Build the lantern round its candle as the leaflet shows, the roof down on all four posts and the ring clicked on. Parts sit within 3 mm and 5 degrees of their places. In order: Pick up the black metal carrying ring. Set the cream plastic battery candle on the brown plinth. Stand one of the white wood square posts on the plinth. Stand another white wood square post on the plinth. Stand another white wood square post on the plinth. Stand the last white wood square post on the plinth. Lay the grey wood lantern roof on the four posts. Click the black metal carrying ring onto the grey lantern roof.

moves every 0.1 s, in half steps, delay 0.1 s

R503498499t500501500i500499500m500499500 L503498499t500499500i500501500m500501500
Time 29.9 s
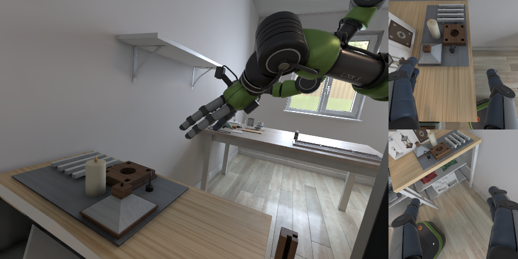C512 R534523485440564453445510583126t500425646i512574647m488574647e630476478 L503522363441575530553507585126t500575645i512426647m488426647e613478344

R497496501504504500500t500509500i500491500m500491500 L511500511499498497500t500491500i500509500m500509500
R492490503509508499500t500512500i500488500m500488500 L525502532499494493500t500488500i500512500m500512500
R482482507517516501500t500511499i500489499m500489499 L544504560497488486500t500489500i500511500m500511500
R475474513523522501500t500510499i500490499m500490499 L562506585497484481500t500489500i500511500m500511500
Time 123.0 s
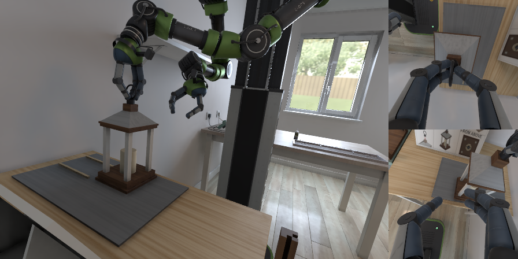C512 R486518411466572440406476525041t500471645i512529647m488529646e531466524 L447508394505600506453508412004t500510645i512488648m488489647e538457418

hold
L503500499
L503502499501500503500
L504504500
L504506500
hold
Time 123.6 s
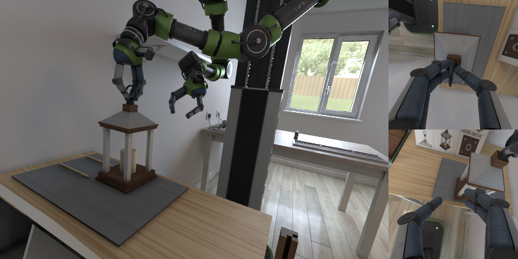C512 R486518411466572440406476525041t500471645i512529647m488529646e531466524 L447508394505600506452507412004t500510645i512488648m488489647e538458418

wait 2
Lt500475485i500523488m500521489
Lt500498497i500500497m500499497
Lt500526502i500479500m500479501
Lt500535502i500471500m500464500
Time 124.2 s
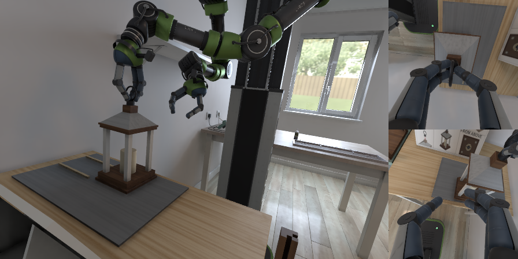C512 R486518411466572440406476525041t500471645i512529647m488529646e531466524 L447509394505600506452508412005t500510644i512487647m488489647e538458417

L504498502t500538501i500467500m500465500
Lt500520499i500479499m500479499
Lm500492499
hold
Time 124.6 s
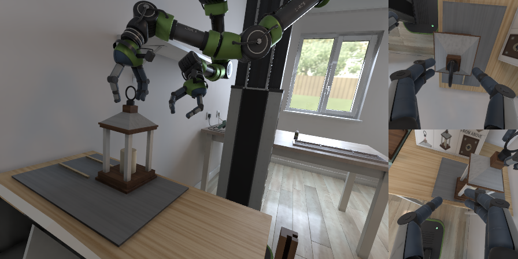C512 R486518411466572440406476525041t500471645i512529647m488529646e531466524 L447509394504600506452507412078t500549646i512454647m488453647e538458417

L502486501
L501464498
L501438498502500501500
L501418498502502501500
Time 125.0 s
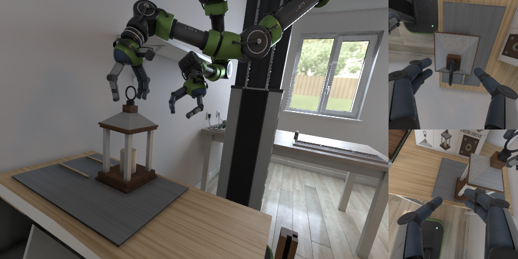C512 R486518411466572440406476525041t500471645i512529647m488529646e531466524 L447506393504600506452507412080t500549646i512452647m488452647e538457417

L504406500507506499500
L509398504512514498500
L515404506509510499500
L520418509495498502500
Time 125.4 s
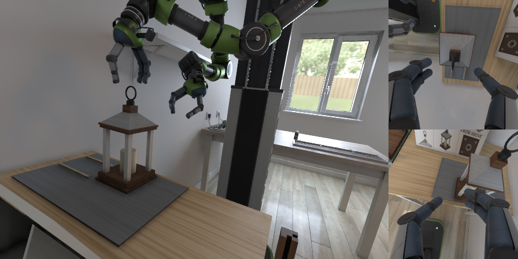C512 R486518411466572440406476525041t500471645i512529647m488529646e531466524 L447492394505599510449511415080t500549646i512452647m488452647e536455416

L523434512490490504500
L524442515491488505500
L521454511
L515470506
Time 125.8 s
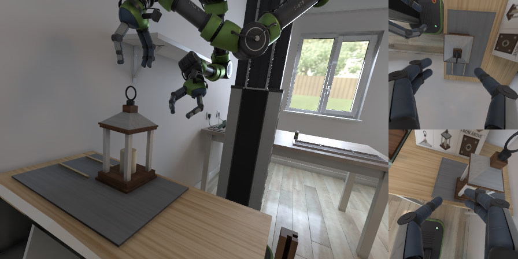C512 R486518411466572440406476525041t500471645i512529647m488529646e531466524 L450481395502600506452507412080t500549646i512452647m488452647e537456418

hold
hold
hold
L504498502
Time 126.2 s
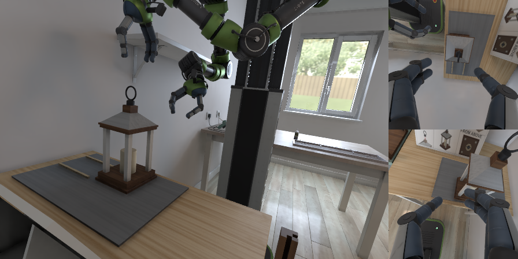C512 R486518411466572440406476525041t500471645i512529647m488529646e531467524 L451478395502600506453506412080t500549646i512452647m488452647e537456418

hold
hold
hold
hold
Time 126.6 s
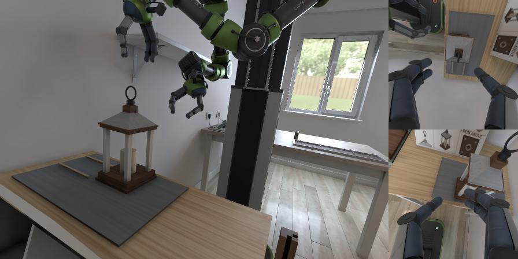C512 R486518411466572440406476525041t500471645i512529647m488529646e531466524 L451478396502600506453506412080t500549646i512452647m488452647e537456418

hold
hold
hold
hold
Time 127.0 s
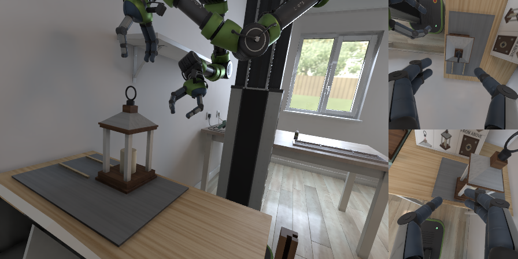C512 R486518411466572440406476525041t500471645i512529647m488529646e531467524 L451478396502600506453506412080t500549646i512452647m488452647e537456418

hold
hold
hold
hold
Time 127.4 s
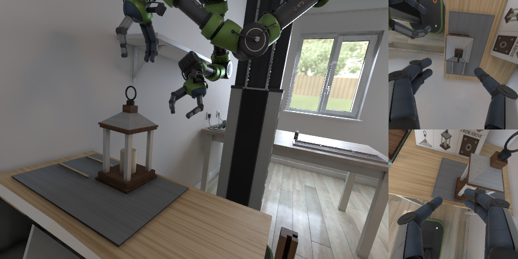C512 R486518411466572440406476525041t500471645i512529647m488529646e531467524 L451478396502600506453506412080t500549646i512452647m488452647e537456418

done
